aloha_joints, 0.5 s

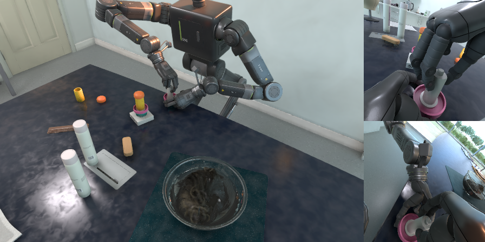R joints 113 22 -111 120 86 -34 13, 344 63 92, 0 0 -100, 5 100 0, 21, tips 15 29 124, 24 64 125, 6 65 125, -10 41 57, -22 41 52. L joints -1 43 -26 138 30 -41 67, 346 65 20, 2 -79 -61, -100 0 -3, 50, tips 15 -12 124, 23 -79 125, 7 -76 125, -10 -43 56, -22 -42 51. Torso joints 187. Base. Camera 1103 758 765, -59 -48 -65, -64 77 1
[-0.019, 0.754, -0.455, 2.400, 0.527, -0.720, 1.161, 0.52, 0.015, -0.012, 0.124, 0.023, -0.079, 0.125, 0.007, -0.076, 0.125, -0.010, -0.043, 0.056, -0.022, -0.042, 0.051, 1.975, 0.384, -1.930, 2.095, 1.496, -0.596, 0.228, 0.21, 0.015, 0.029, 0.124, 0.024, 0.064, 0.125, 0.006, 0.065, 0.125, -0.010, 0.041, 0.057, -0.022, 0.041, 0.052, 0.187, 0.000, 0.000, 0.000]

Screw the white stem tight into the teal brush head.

[-0.022, 0.753, -0.450, 2.408, 0.522, -0.722, 1.163, 0.37, 0.016, -0.023, 0.124, 0.023, -0.071, 0.125, 0.007, -0.071, 0.124, -0.010, -0.043, 0.056, -0.022, -0.042, 0.051, 1.764, 0.277, -1.710, 2.267, 0.874, -1.337, 1.448, 0.05, 0.018, 0.044, 0.120, 0.022, 0.057, 0.123, 0.006, 0.058, 0.123, -0.010, 0.044, 0.055, -0.022, 0.041, 0.052, 0.186, 0.000, 0.000, 0.000]
